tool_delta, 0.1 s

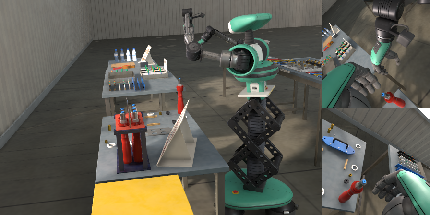R 258 347 2521, 0 100 0, -98 0 19, 48, tips 15 15 125, 21 78 126, 4 78 126, -12 79 122, -28 81 109. L 206 206 2382, 1 100 0, -16 0 -99, 38, tips 15 -20 124, 21 -73 125, 4 -73 125, -13 -74 122, -28 -76 110. Base. Camera 799, -2 28 96, 100 5 0

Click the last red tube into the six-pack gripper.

R502552531500500498500t500500500r500500500l500500500 L501500446500500500501t500500500i500500500m500499500l500500500 B500500500
